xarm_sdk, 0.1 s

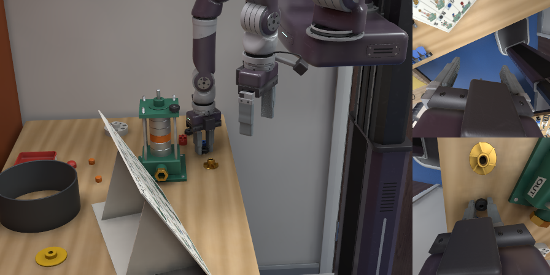R 340 -131 17, 0 1 -100, 93 37 0, 28. L 259 333 314, 0 0 -100, -57 -82 0, 94. Base. Camera 466 1516 855, -7 -90 -44, -100 8 -1
right.set_servo_cartesian([339.6, -130.7, 17.4, 179.8, -0.4, 111.6])
right.set_gripper_position(249)
left.set_servo_cartesian([259.5, 332.9, 314.5, -180.0, -0.1, -34.6])
left.set_gripper_position(850)
base.move(0.0, 0.0, 0.0)

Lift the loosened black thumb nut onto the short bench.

right.set_servo_cartesian([339.5, -130.7, 17.5, 179.8, -0.4, 111.7])
right.set_gripper_position(376)
left.set_servo_cartesian([259.6, 332.9, 314.3, -180.0, -0.1, -34.6])
base.move(0.1, -0.1, 0.0)
